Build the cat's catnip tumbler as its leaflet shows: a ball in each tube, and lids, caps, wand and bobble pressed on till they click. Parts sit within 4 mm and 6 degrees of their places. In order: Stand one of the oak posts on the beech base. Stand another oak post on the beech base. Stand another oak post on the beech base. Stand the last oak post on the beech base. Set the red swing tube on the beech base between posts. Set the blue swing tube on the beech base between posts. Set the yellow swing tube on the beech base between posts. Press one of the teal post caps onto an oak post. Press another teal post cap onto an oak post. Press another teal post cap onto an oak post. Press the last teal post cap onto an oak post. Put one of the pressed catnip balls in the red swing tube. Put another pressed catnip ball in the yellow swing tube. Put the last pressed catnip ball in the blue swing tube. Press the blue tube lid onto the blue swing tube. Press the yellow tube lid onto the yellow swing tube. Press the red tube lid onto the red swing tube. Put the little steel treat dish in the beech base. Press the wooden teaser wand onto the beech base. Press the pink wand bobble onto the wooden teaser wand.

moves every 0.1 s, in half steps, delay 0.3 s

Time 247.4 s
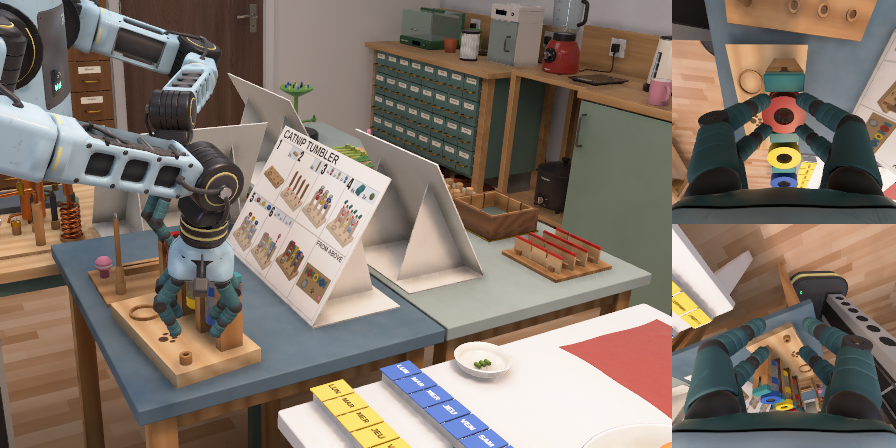C521 R456621473488598517402490483037t518474631i519526631m481526631r481474631e405541422 L433623553500600500581500559025t520519629i519479630m481479630r481521630e428560629

L497488502
L497486502
hold
hold
hold
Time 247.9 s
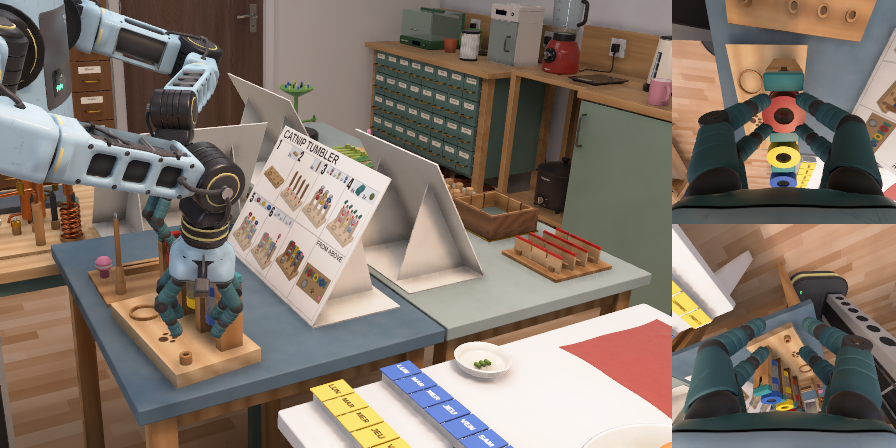C521 R456621473487598517402490483037t518474631i519526631m481526631r481474631e404541422 L434623553500600500581501559024t520519629i519479630m481479630r481521630e429560629

hold
hold
hold
L498506501
L498510501t499478490i500535482m500535481r500466482
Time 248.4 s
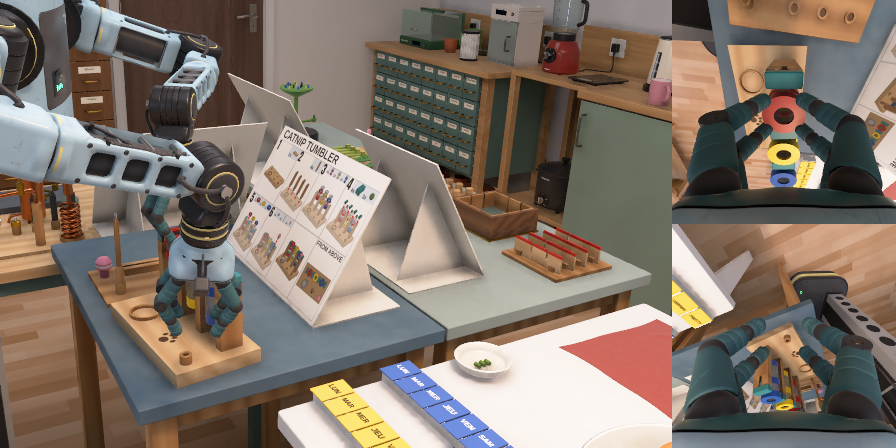C521 R456621473488598517402490483037t518474631i519526631m481526631r481474631e404541422 L433621553500600500580500559024t520519629i519479630m481479630r481521630e429560629

L498510501t499492498i500513496m500513496r500487496
Lt500501500i500499500m500499500r500501500
Lt500503500i500497500m500497500r500503500
Lt500504500i500496500m500496500r500505500
L497500502t499511500i500491500m500489499r500510500
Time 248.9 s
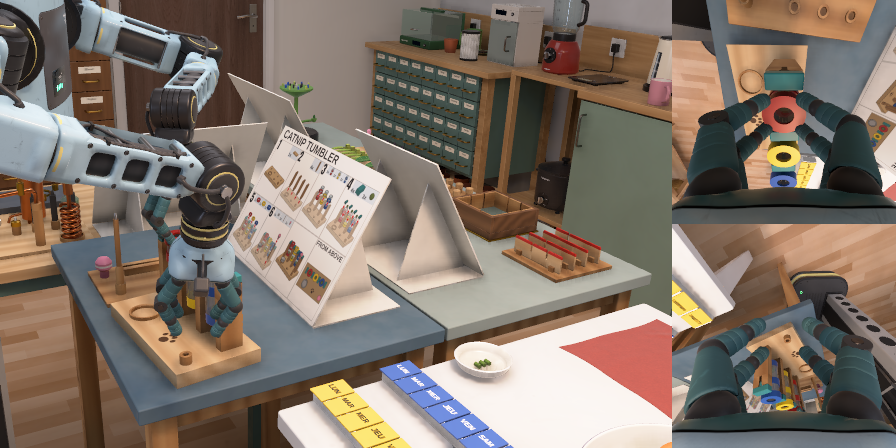C521 R456621473487598517402490483037t518474631i519526631m481526631r481474631e404541422 L434623553499600500581501559026t521520629i519478630m481479631r481521630e429560629

Lt499513501i500489500m500488500r500512501
Lt498509501i500492500m500492500r500508501
Lt499503501i500497500m500497500r500503501
hold
L497496502m500501500r500499500
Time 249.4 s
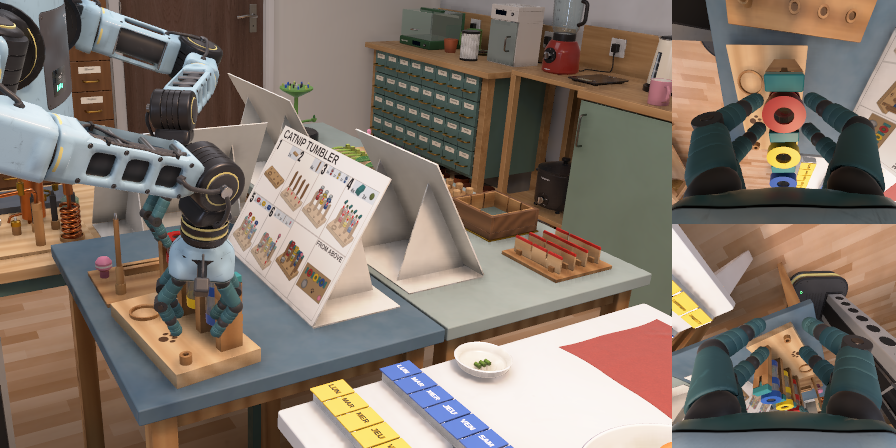C521 R456621473487598517402490483037t518474631i519526631m481526631r481474631e404541422 L434623553500600500580500559045t520531630i519469631m481469631r481531630e428560629

L497476507
L495456518500502500500
L491450550500504500500
L486456588500504500500
L482472620500506500500
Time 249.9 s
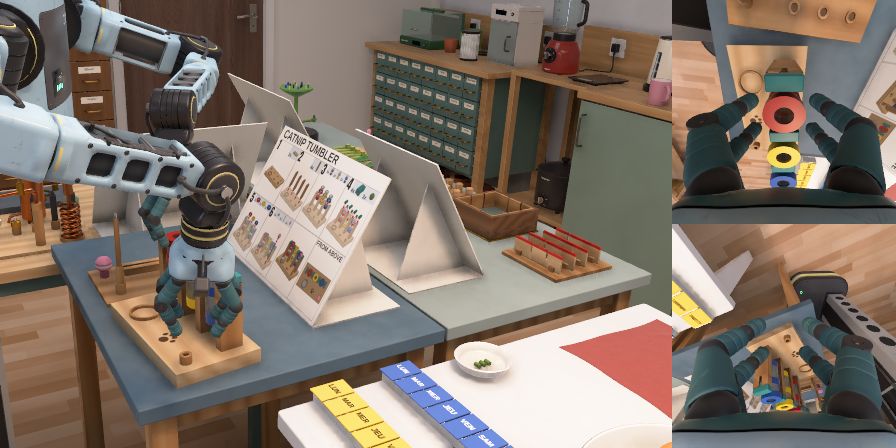C521 R456621473487598517402490483037t518474631i519526631m481526631r481474631e404541422 L433622553500600500580500559052t519534631i519466631m481466631r481534631e429560629

L480486639500508500500t500501500i500499500m500499500r500501500e421462621
L483498646501508502500e403464622
L486506647503508500500
L491512648503510500500m500499500
L496516647503510500500
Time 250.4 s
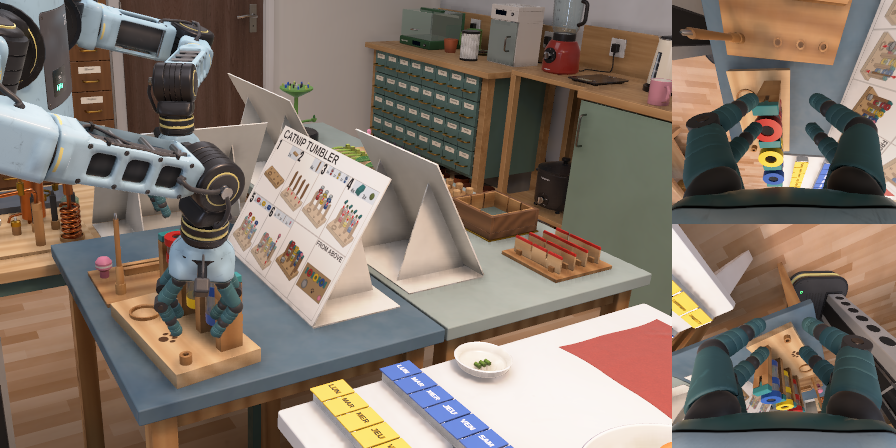C521 R456621473487598517402490483037t518474631i519526631m481526631r481474631e404541422 L431614570500600499583500556052t519534631i519466631m481466631r481534631e420554646

L501522648501510502500
L506526647503510500500
L512530646502510499500
L516534645502510499500
L522538643502510499500
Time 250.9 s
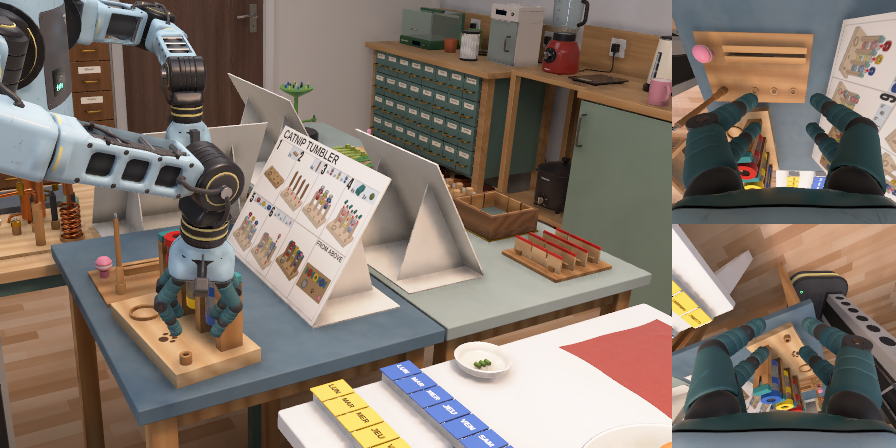C521 R456621473487598517402490483037t518474631i519526631m481526631r481474631e404541422 L430617601500600499586501551053t519535631i519465631m481465631r481534631e395548667

L527542640502510499500
L530548637502510499500
L535552634502510499500
L536560628502508499500
L539568622502508499500
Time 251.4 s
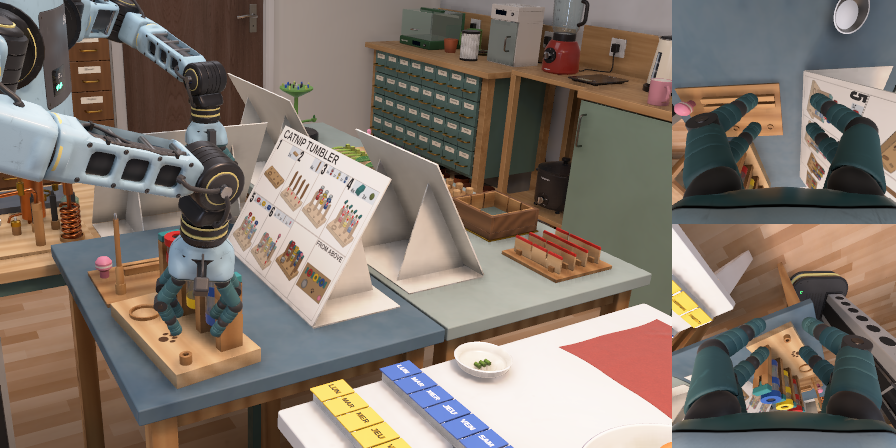C521 R456621473488598517402490483037t518474631i519526631m481526631r481474631e404541422 L434624630499600499590501544053t519535631i519465631m481465631r481534631e376544673

L535578605503506498500e537516494
L530582584503506498500
L520574557
L511560534
L505538514
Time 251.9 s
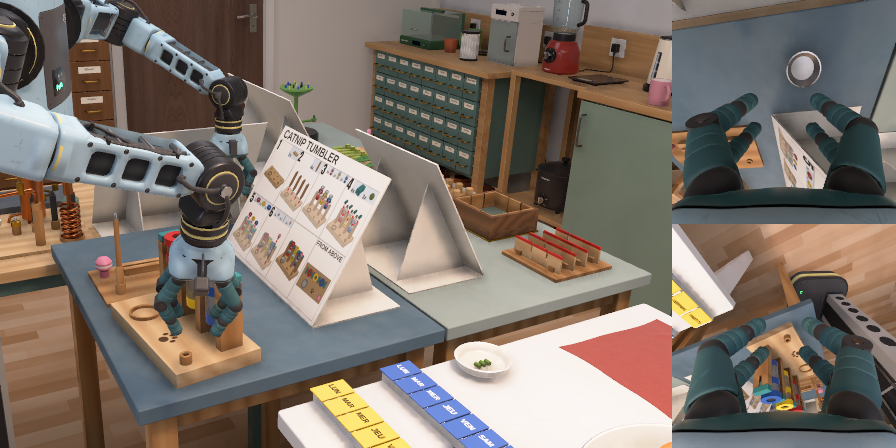C521 R456621473488598517402491483037t518474631i519526631m481526631r481474631e404541422 L442637656499600499592502538053t519535631i519465631m481465631r481534631e377546672

hold
hold
hold
L499500498500502500500
hold
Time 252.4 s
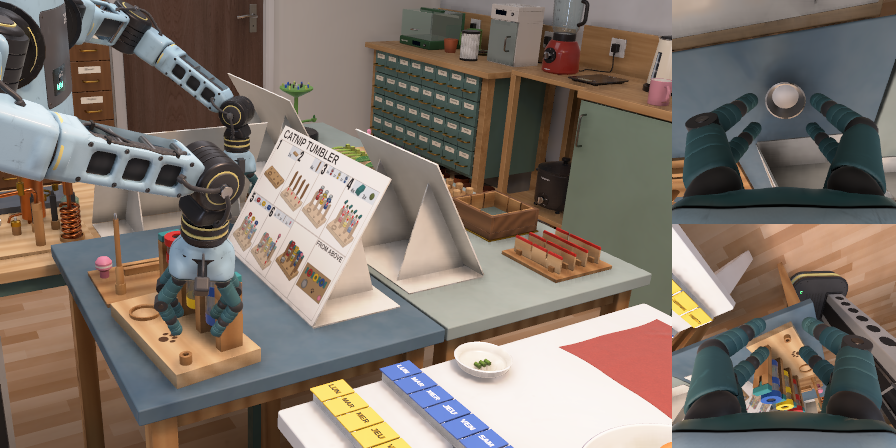C521 R456621473488598517402490483037t518474631i519526631m481526631r481474631e404540422 L445649664499600500593501537053t519535631i519465631m481465631r481534631e382550671

hold
hold
hold
hold
L499498498
L499498496
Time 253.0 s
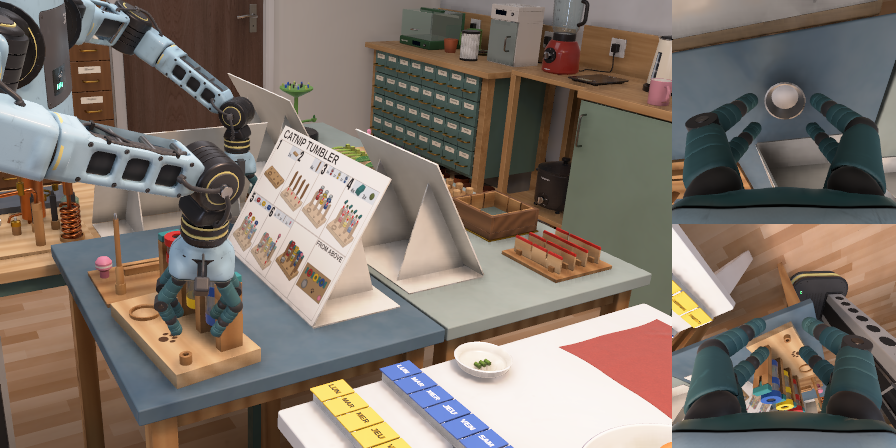C521 R456621473487598517402490483037t518474631i519526631m481526631r481474631e404540422 L445649664500600500593500536053t519535631i519465631m481465631r481534631e383550671

hold
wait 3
L498526501
L500550503499498498500
L500560503
L500552503t500495500i500505500m500505500r500495500
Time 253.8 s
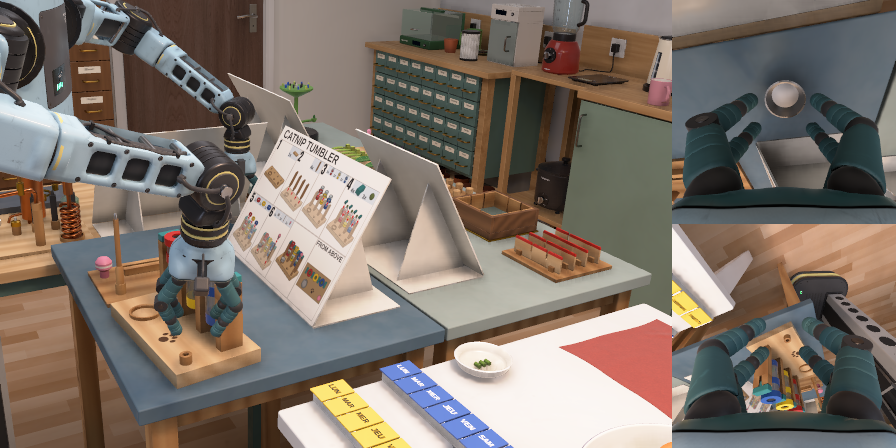C521 R456621473487598517402490483037t518474631i519526631m481526631r481474631e404540422 L445649663500600500593500536053t519535631i519465631m481465631r481534631e383550671

L498534501502500499500
Lt500495500m500505500r500495500
Lt500495500i500505500m500505500r500495500
Li500504500m500505500r500496500
Li500505499m500505499r500495499
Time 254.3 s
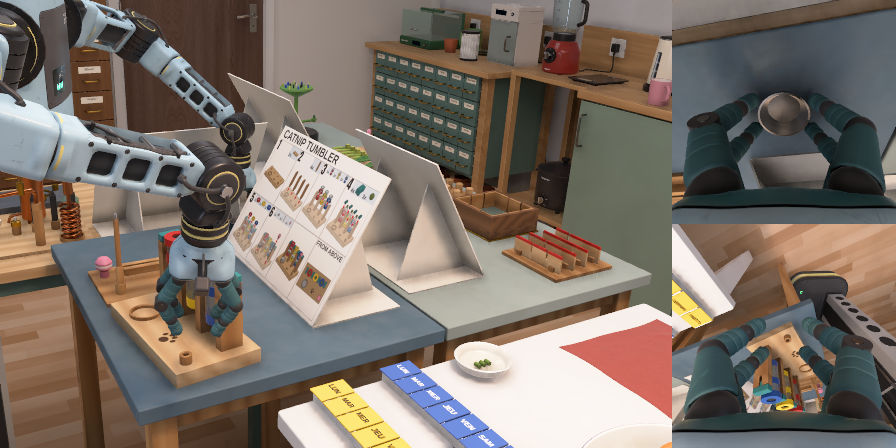C521 R456621473487598517402490483037t518474631i519526631m481526631r481474631e404540422 L445659664500600499593500537047t519531631i519468631m481468631r481532631e387554669

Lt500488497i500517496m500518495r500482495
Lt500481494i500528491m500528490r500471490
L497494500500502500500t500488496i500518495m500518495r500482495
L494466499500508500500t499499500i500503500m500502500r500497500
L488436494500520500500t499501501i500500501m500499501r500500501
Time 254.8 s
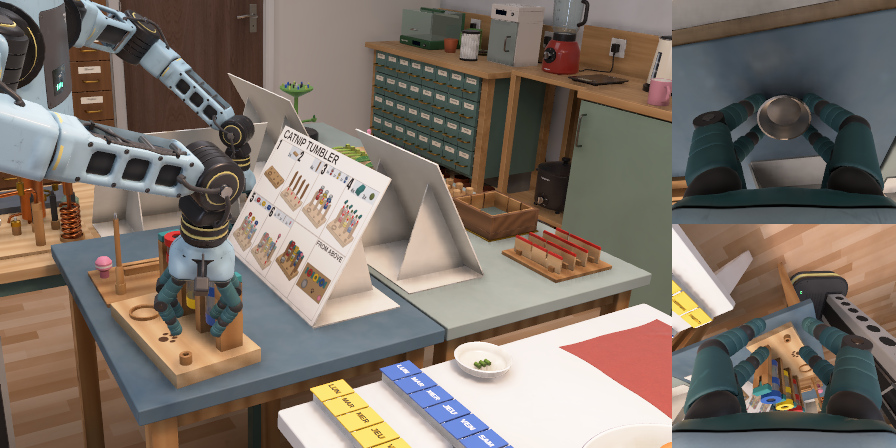C521 R456621473488598517402490483037t518474631i519526631m481526631r481474631e404540422 L445659664500600500593500537037t519527631i519473630m481474631r481526631e387555669

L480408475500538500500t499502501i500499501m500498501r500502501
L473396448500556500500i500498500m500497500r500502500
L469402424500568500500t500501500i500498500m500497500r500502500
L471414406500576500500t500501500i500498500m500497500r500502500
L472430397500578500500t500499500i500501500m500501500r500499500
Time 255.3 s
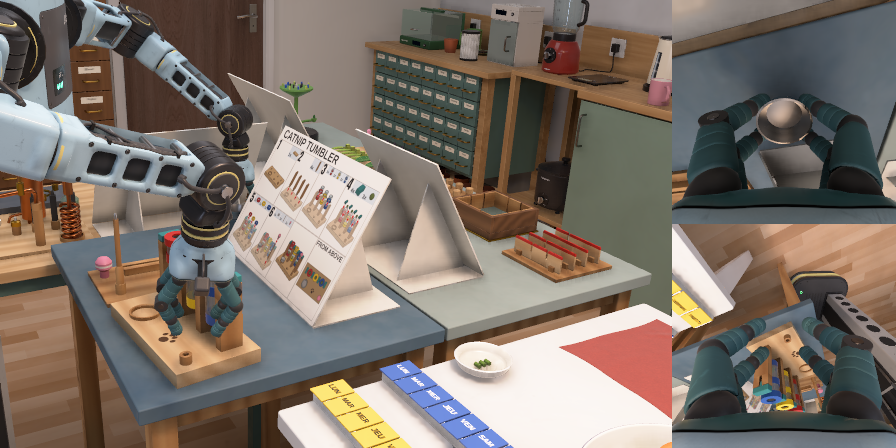C521 R456621473487598517402490483037t518474631i519526631m481526631r481474631e404540422 L444651663500600500596500527029t519523630i519478630m481479630r481521630e382551671

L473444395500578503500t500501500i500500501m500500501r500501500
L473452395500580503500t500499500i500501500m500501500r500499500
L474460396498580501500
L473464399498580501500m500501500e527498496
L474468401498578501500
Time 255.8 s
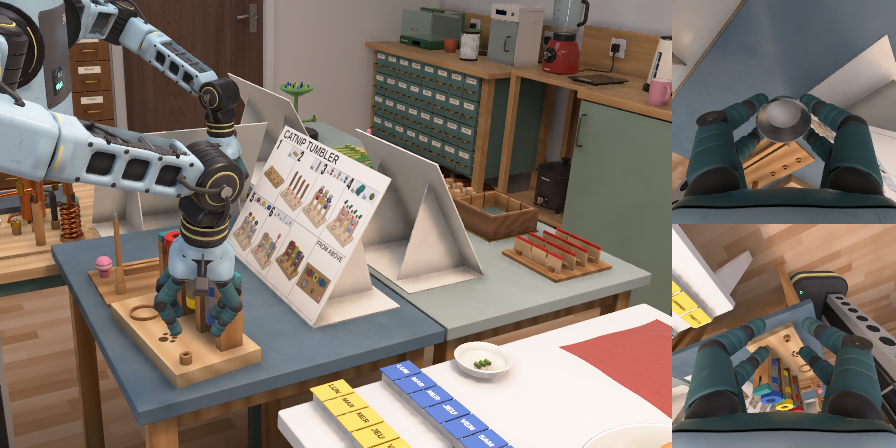C521 R456621473487598517402490483037t518474631i519526631m481526631r481474631e405540422 L439635647501600501598499482031t519524631i519476630m481476630r481523630e375545673

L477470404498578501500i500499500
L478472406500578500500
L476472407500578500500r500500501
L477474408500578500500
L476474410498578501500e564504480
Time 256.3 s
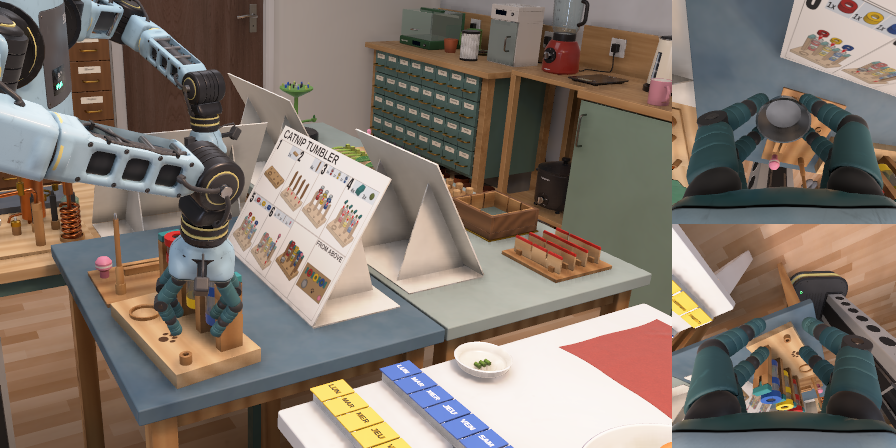C521 R456621473487598517402490483037t518474631i519526631m481526631r481474631e405540422 L434627624501600500569500428031t519523631i519476631m481476631r481523631e380545672

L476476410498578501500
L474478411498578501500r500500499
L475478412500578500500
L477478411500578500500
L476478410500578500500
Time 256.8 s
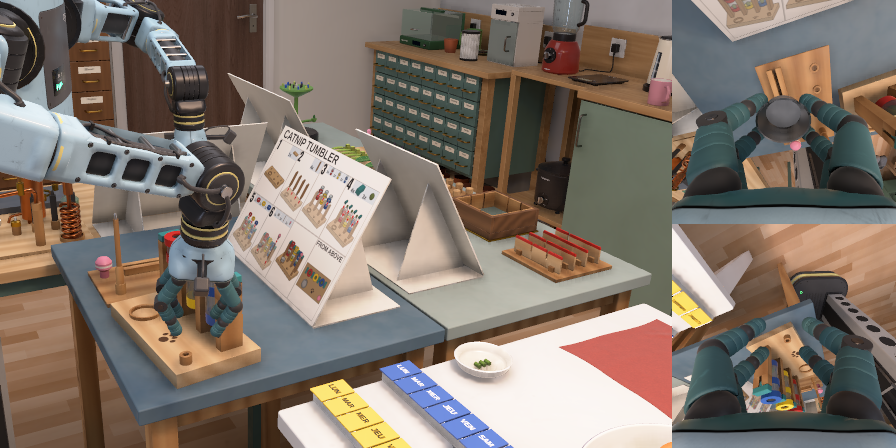C521 R456621473487598517402490483037t518474631i519526631m481526631r481474631e404541422 L429621605501600500519500402032t519523631i519476631m481476631r481523631e392547668

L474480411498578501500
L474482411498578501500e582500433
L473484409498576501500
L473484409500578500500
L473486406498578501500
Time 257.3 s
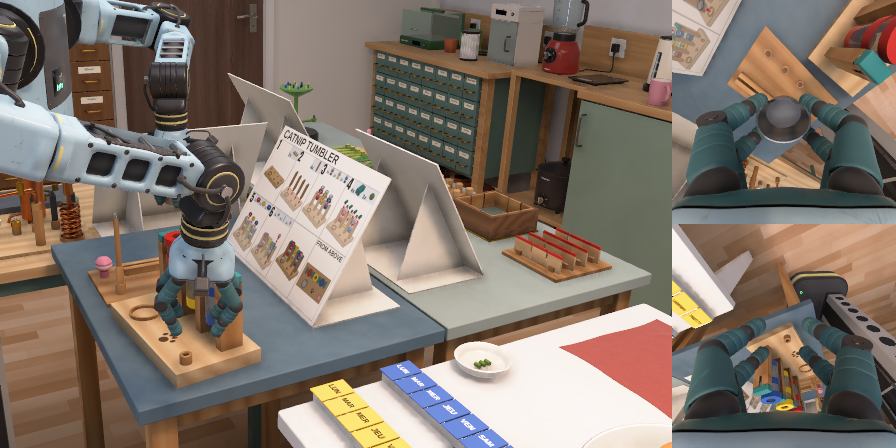C521 R456621473487598517402490483037t518474631i519526631m481526631r481474631e404541422 L425617586501600501464501407032t519523631i519476631m481476631r481523630e409548659

L472488405498578501500
L473492402498576501500
L473498402497576500500
L474508401497578500500
L474520401497578500500
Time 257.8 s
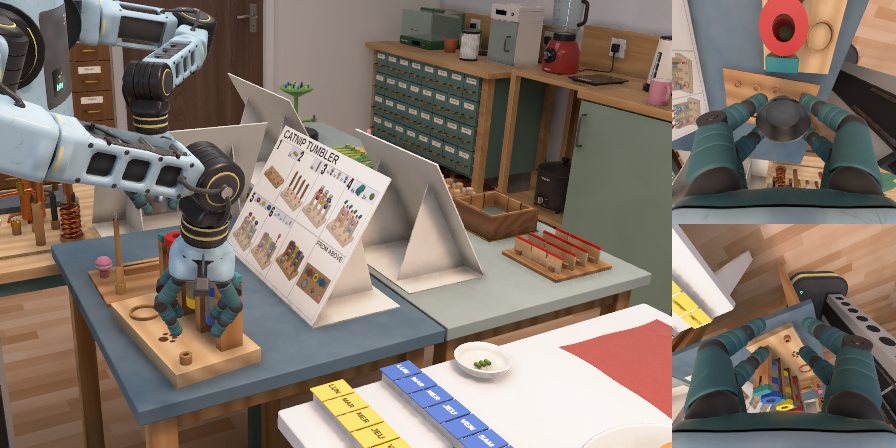C521 R456621473487598517402490483037t518474631i519526631m481526631r481474631e404541422 L420614566500600501420500441032t519523631i519476631m481476631r481523630e425549641

L481542406498578501500
L489566418498578501500
L501594443497578500500
L514612471497576500500
L520618498497570500500
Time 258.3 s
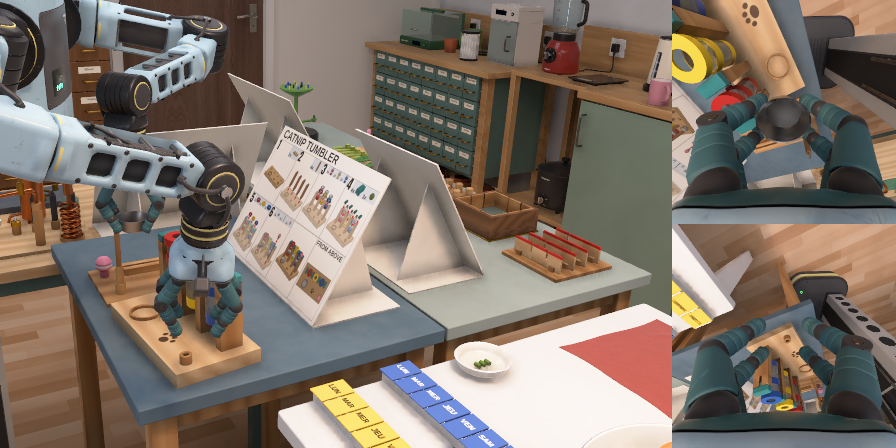C521 R456621473487598517402490483037t518474631i519526631m481526631r481474631e404541422 L415617546500600501400500492032t519523631i519476631m481476631r481523630e434551618

L523612516497560500500
L521592522497546500500
L517570520499530498500
L509542513499516498500
L503520508
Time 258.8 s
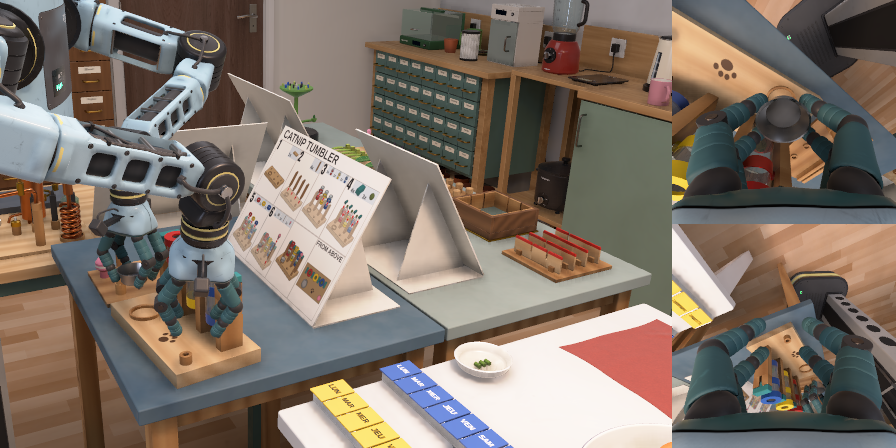C521 R456621473487598517402490483037t518474631i519526631m481526631r481474631e404541422 L417638539499600501410499544032t519523631i519476631m481476631r481523630e434557608

hold
hold
hold
hold
hold
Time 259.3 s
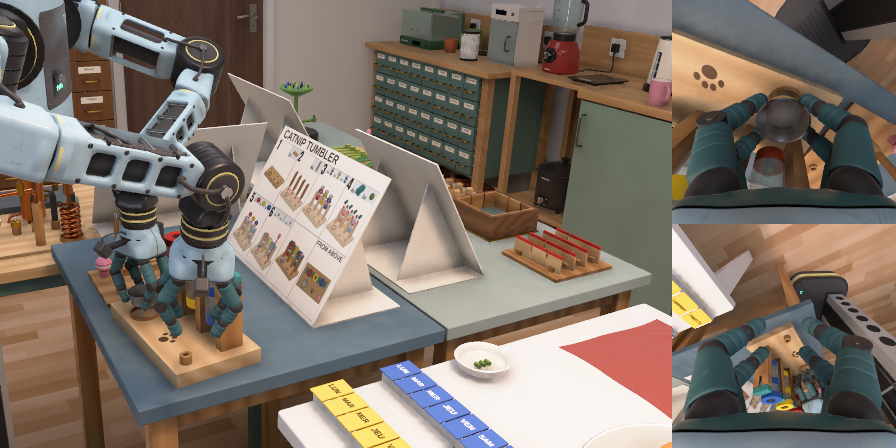C521 R456621473487598517402490483037t518474631i519526631m481526631r481474631e404541422 L420648541500600500417500556032t519523631i519476631m481476631r481523630e433560609

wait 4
L497500502
hold
hold
L497506507
L497512510
L496518508500500497500
L498520504
L498520501
L498518501
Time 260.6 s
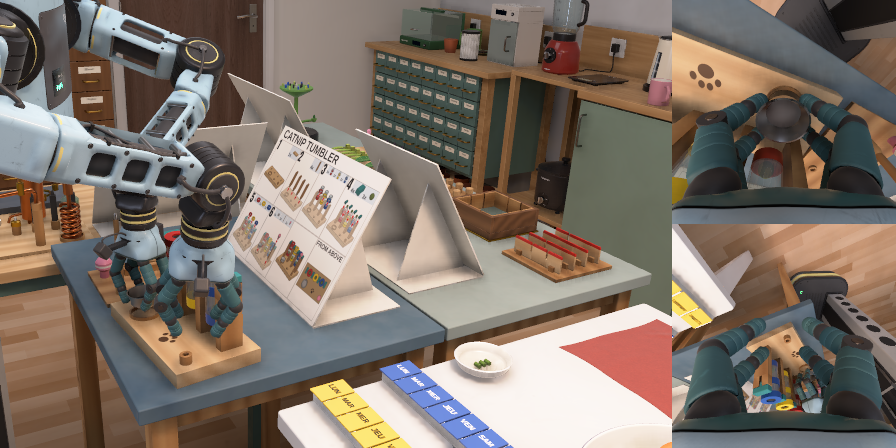C521 R456621473487598517402490483037t518474631i519526631m481526631r481474631e404541422 L420648541500600500417500555032t519523631i519476631m481476631r481523630e433560609

L498512501
L497506502
hold
hold
hold
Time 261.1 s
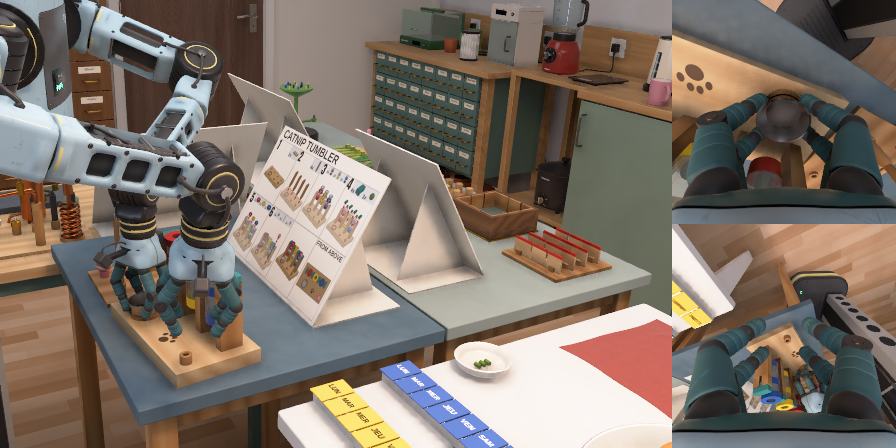C521 R456621473487598517402490483037t518474631i519526631m481526631r481474631e404541422 L419653542501600501417500555032t519523631i519476631m481476631r481523630e432562608

Lm500501500
Lt500502500i500498500m500498500r500502500
Lt500505500i500495500m500495500r500505500
Lt500512500i500488500m500488500r500511500
Li500488500m500487500r500510500
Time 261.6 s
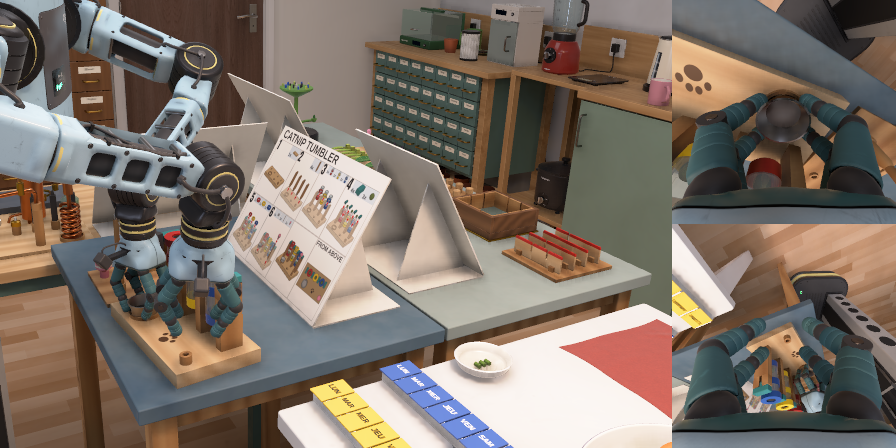C521 R456621473487598517402490483037t518474631i519526631m481526631r481474631e404541422 L419653542501600500417501555032t519523631i519475631m481476631r481523630e432562608

L498500501i500493500r500508500
Lm500496500
Lm500500501
Lm500501500
R489502515502500499500t500505500i500495500m500495500r500504500 L497484500
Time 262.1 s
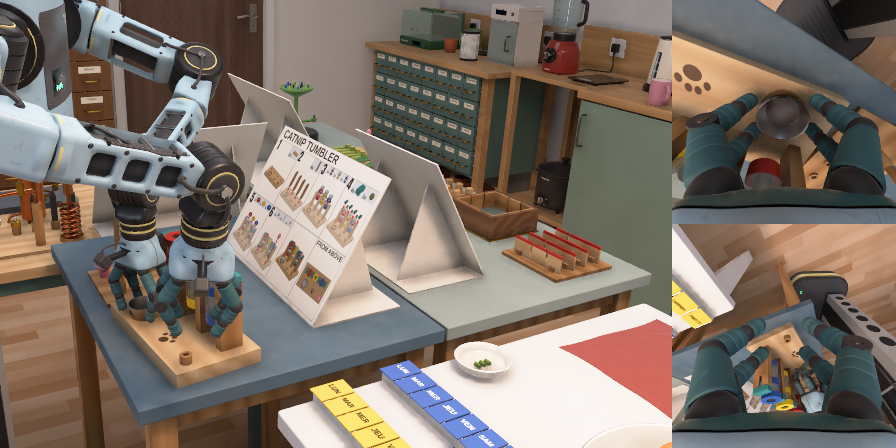C521 R456621473487598517402490483037t518474631i519526631m481526631r481474631e404541422 L419653542501600500417500555054t519535631i519464631m481464631r481533630e432562608

R472506540506498501500 L492458496498498501500
R451512566511496502500m500496500 L482428485497488502500
R430518588518496505500t500502500i500495499m500495499r500504500 L468408471493470505500
R416520600523494506500i500499500m500499500r500501500 L458396464491452509500t500497500i500504500m500504500r500496500
R407520604526494506500t500503499i500495498m500494498r500504499 L454392466489438512500t500491499i500515498m500515498r500486498
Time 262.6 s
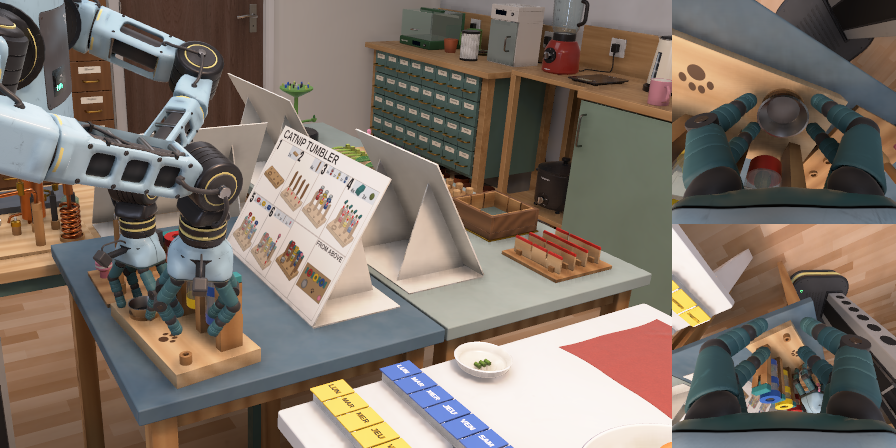C521 R455622475488598518402491483030t518477631i519523631m481523631r481477631e404541422 L419651542501600500417500555055t519535631i519464631m481464631r481535630e433561608

R405518605529494507500t501500500i500501500m500501500r500500501 L459392483490430517500t500496500i500506500m500506500r500494500
R404520607531494505500 L469396505489426520500t500501500i500499500m500499500r500502500
R405520608533492506500t500499501i500502501m500503501 L483408531491424521500t500504501i500494501r500506501
R406520610535492505500e531524513 L496426557492424523500
R410518612536494506500e543528519 L506444574494424523500
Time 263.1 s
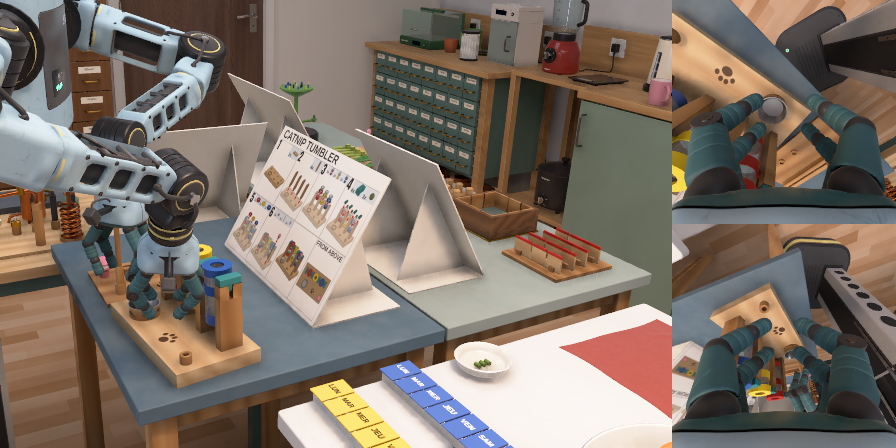C521 R439626495483593532403490477023t518480630i519519630m481518630r481480630e406543422 L412630535496600493403497525041t519529630i519473630m481473630r481527630e434557611

R415518616535494505500e554540528 L513460584496424525500
R422522618533494506500 L515472587497426527500
R427522622533494506500 L516480589498426528500
R438524627532494504500 L514486590499426530500
R445526631531494503500 L512490590501428533500
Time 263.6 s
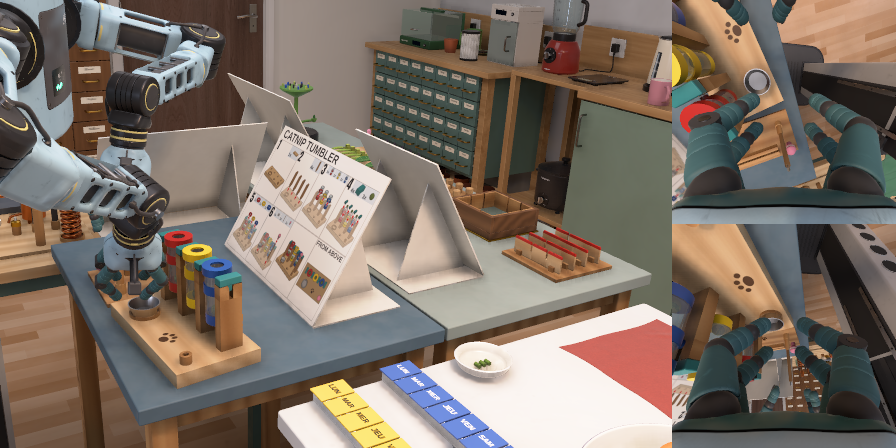C521 R420630518478583552405493470026t518479631i519521631m481521631r481479631e413548425 L411615546487597482405482473050t519533631i519467631m481467631r481532631e430555631

R457526630530496501500 L510494588503428535500
R466528622526496502500 L509496589505430535500
R476528602520498501500 L506498589505430535500
R485528576514500500500 L503502588506432537500
R491522550 L499506589508432539500
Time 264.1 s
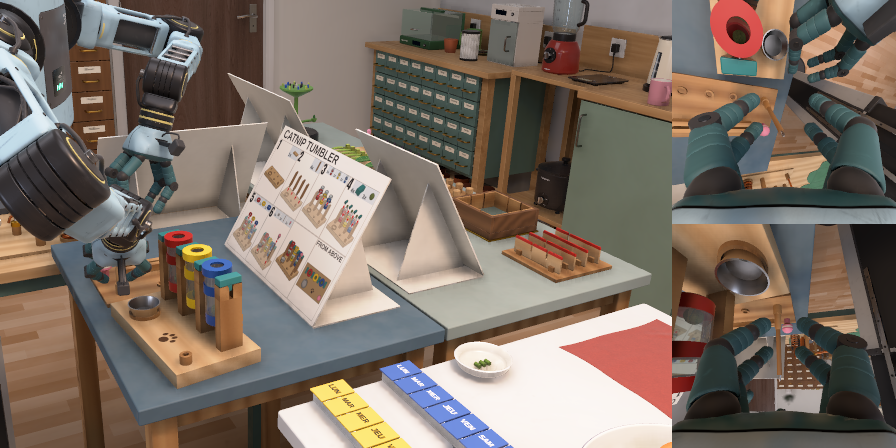C521 R408635544472569567406497465026t518479631i519521631m481521631r481479631e426564438 L414612564478593472438464431050t519533631i519467631m481467631r481532631e413553654

L496510588509434540500
L492516589510434542500
R500502500502500499500 L487522590510436542500
L480530587511438544500
L475536586512438545500
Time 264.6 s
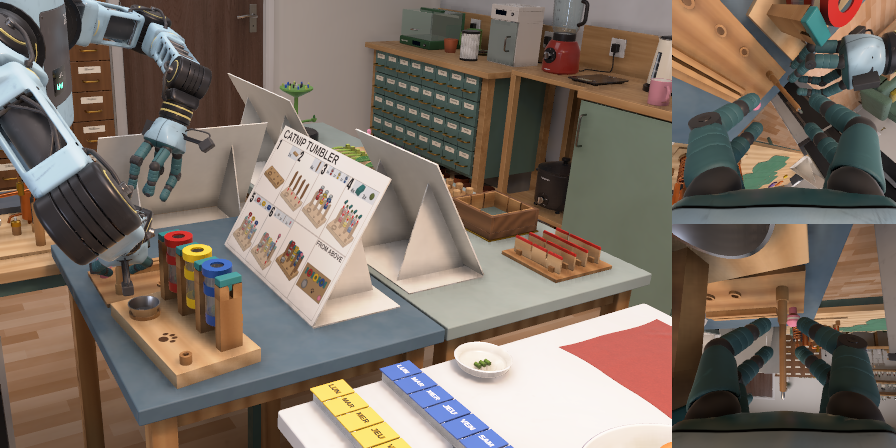C521 R405640560471562573407500464026t518479631i519521631m481521631r481479631e430576450 L415612582470587462489457410050t519533631i519467631m481467631r481532631e393550668

L469548585514440548500
L463558582516442550500
L455568575514444548500
L452572568515450546500
L454570557515458538500
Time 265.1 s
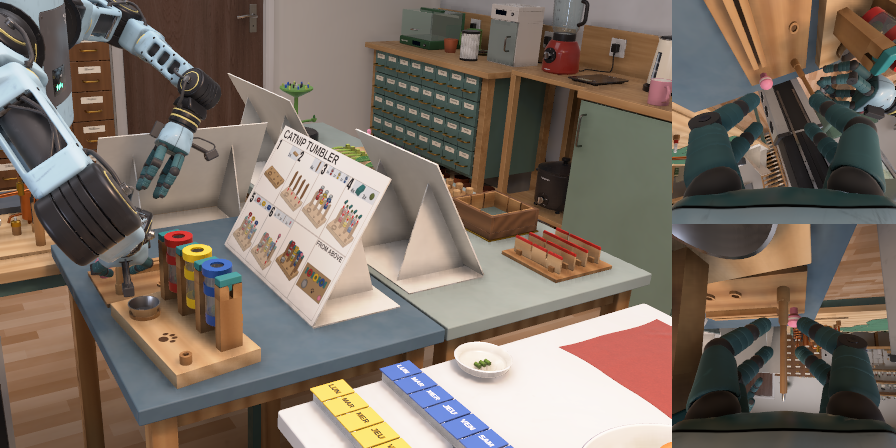C521 R405640560472561574407500464026t518479631i519521631m481521631r481479631e430576450 L411619600463580452543469415050t519533631i519467631m481467631r481532631e377547672

R497500500 L460558540512470531500
L471540525509480520500
L484522511
hold
hold
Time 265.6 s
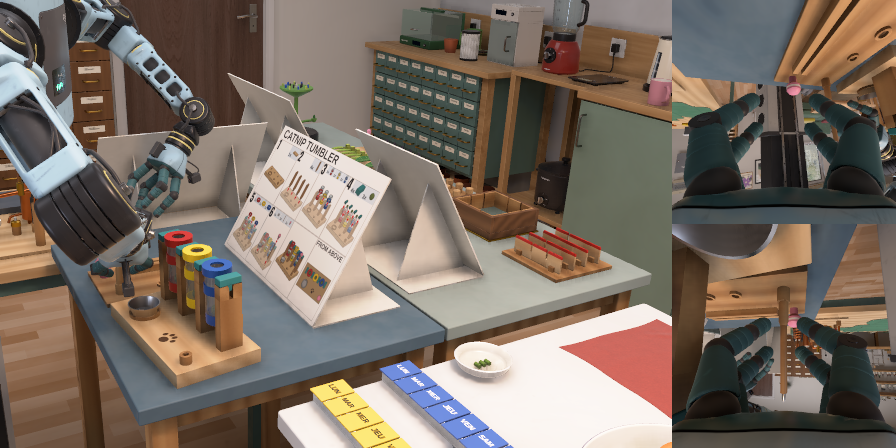C521 R405640560472561574407500464026t518479631i519521631m481521631r481479631e430576450 L402632614456571445575495434050t519533631i519467631m481467631r481532631e371548673

hold
hold
hold
hold
R500500497 L500498497
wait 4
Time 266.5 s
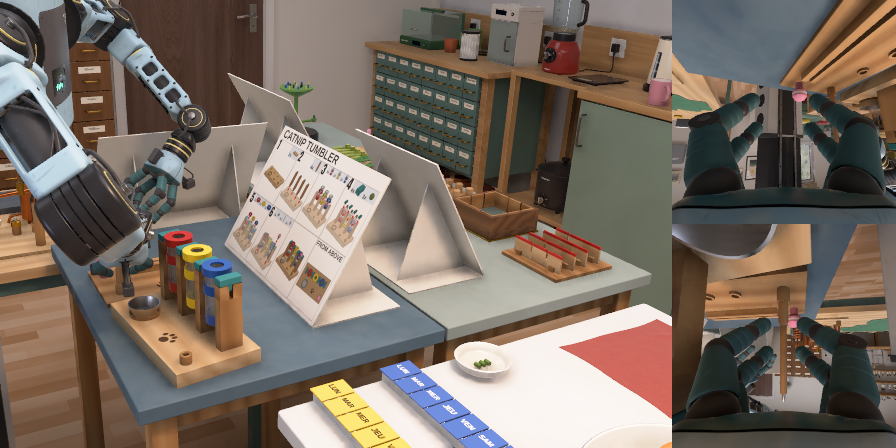C521 R405640560472561574407500464026t518479631i519521631m481521631r481479631e430576450 L400635616456571445578500437050t519533631i519467631m481467631r481532631e371548672

R498498480500508500500
R499498464498516501500
R498500455498522501500
R495500462500524500500
R488500489500526500500
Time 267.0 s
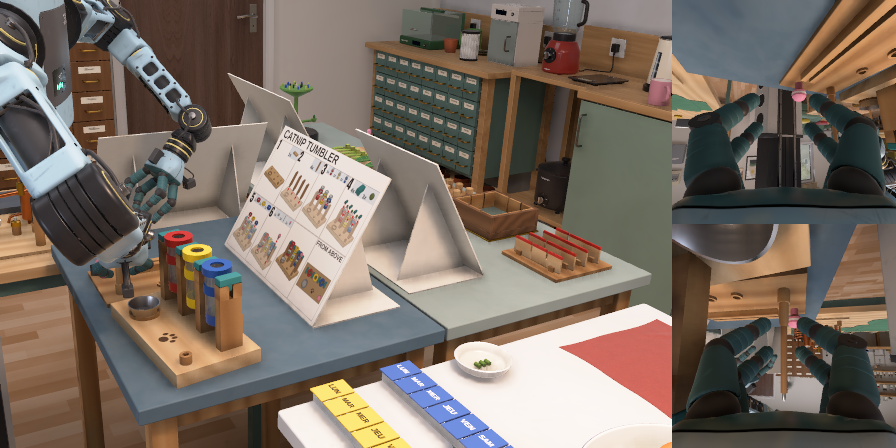C521 R405641559472562574407500464026t518479631i519521631m481521631r481479631e429576449 L400635615456571445578500437050t519533631i519467631m481467631r481532631e371549672

R483500517502526499500
R481500533502524499500 L499500498
R486500532502520499500
R491500521
hold
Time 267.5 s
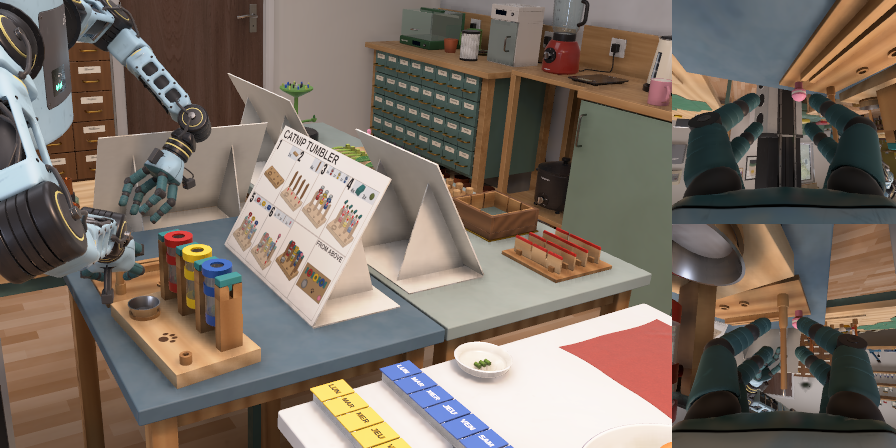C521 R404641555486562577402500482026t518479631i519521631m481521631r481479631e417578441 L400635615456571445578500437050t519533631i519467631m481467631r481532631e371549672

hold
hold
hold
hold
hold
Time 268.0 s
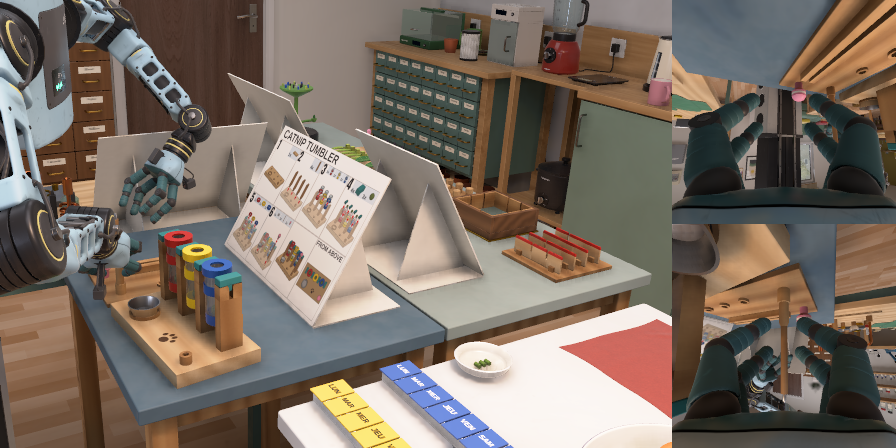C521 R403641559491562578401500489026t518479631i519521631m481521631r481479631e410584443 L400635615456571445578500437050t519533631i519467631m481467631r481532631e372549672

R495500518
R495502538
R494504553
R491506557
R492504547
R494502536t500506500i500495500m500495500r500506500
R497502520
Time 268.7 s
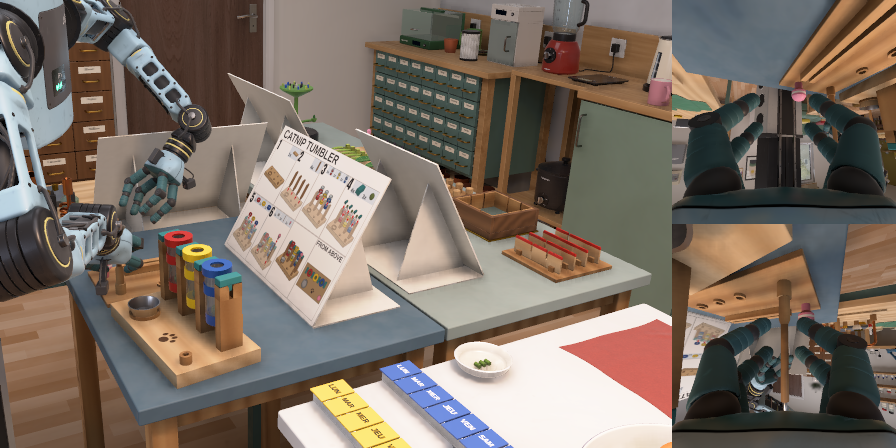C521 R402641565491561579401500489026t518479631i519521631m481521631r481479631e411588447 L400635615456571445578500437050t519533631i519467631m481467631r481532631e372549672

R497500510t500506500i500495500m500495500r500506500
Rt500506500i500495500m500495500r500506500
Rt500506500i500495500m500495500r500506500
Rt500506500i500495500m500495500r500506500
Rt500506500i500495500m500495500r500506500
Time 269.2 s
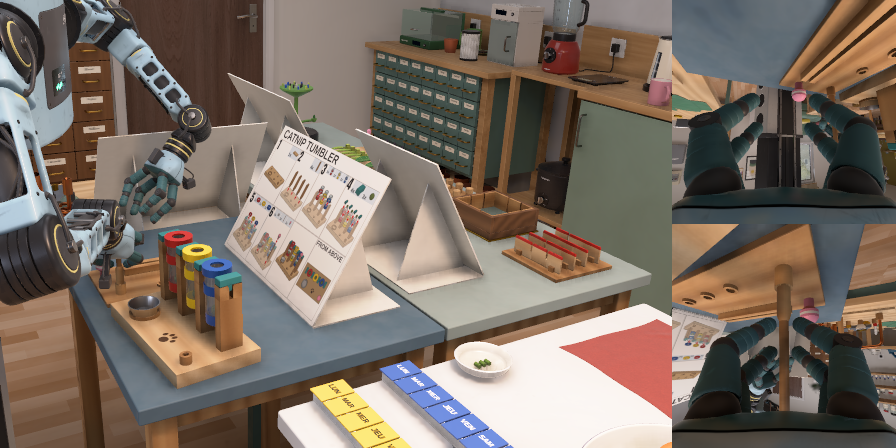C521 R401642571491561578401500489016t518485631i519517631m481517631r481484631e410593453 L400635615456571445578500437050t519533631i519467631m481467631r481532631e371549672

Rt500501500i500500499m500495500r500506500
Rt500500499i500500499m500495500r500505499
Rm500495500
Rt500504499i500497499m500498499
Rt500507498i500492498m500494497r500507497
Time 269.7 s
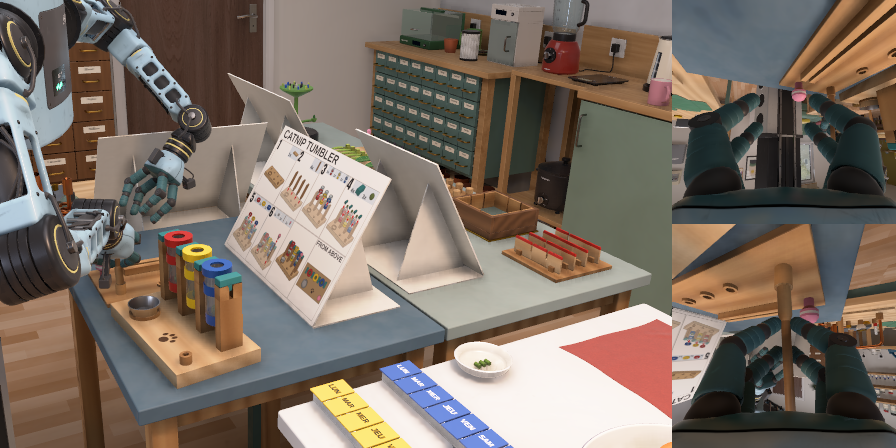C521 R401642572491561578401500489007t518490632i519514632m481509631r481493632e410593454 L400635615456571445578500437050t519533631i519467631m481467631r481532631e371549672

Rt500509497i500488496m500491495r500511495
hold
R499496498
R499478496
R502460489500502500500
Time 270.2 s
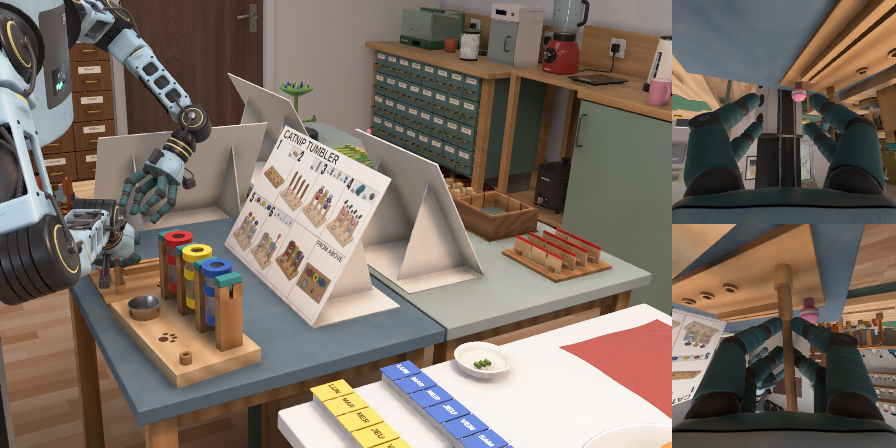C521 R401642571491561578401500489005t518492631i519513631m481507631r481495631e410593454 L400635615456571445578500437050t519533631i519467631m481467631r481532631e371549672

R505448462496506498500
R505450431492512496500
R496470397489516488500
R487494377484514477500
R485518367481510462500
